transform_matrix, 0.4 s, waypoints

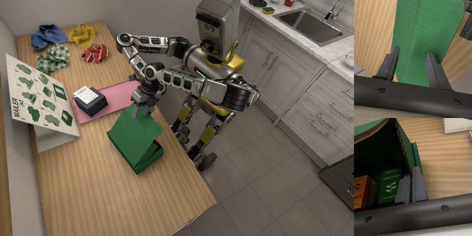R 482 -105 103, 92 0 -39, -1 -100 -2, 2. L 473 -11 219, 42 1 -91, -91 -1 -42, 43. Base. Camera 700 410 864, -43 -39 -81, -75 66 7
right matrix: 0.387 -0.011 0.922 0.482 -0.021 -1.000 -0.003 -0.105 0.922 -0.018 -0.387 0.103; gripper: 0.002
left matrix: 0.011 -0.909 0.416 0.473 -1.000 -0.009 0.006 -0.011 -0.002 -0.417 -0.909 0.219; gripper: 0.043
base: 0.000 0.000 0.000

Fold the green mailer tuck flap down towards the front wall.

right matrix: 0.393 -0.013 0.919 0.483 -0.021 -1.000 -0.005 -0.105 0.919 -0.018 -0.394 0.103; gripper: 0.000
left matrix: 0.012 -0.923 0.385 0.491 -1.000 -0.010 0.007 -0.010 -0.003 -0.385 -0.923 0.174; gripper: 0.044
